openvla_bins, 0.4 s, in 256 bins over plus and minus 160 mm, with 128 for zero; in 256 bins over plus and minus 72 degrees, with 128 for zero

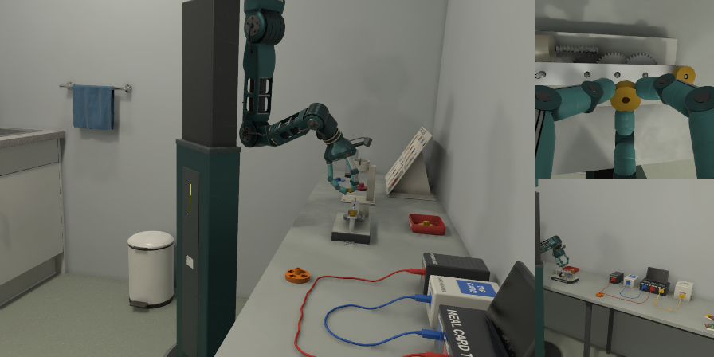R 253 28 1439, 27 96 -6, -63 13 -76, 20, tips 0 -18 151, 17 10 151, -16 9 151. Base. Camera 453, 4 -98 -21

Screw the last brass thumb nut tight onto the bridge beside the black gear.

150 128 183 148 111 153 10 128 128 128 128 128 128 128 128 128 128 128 128
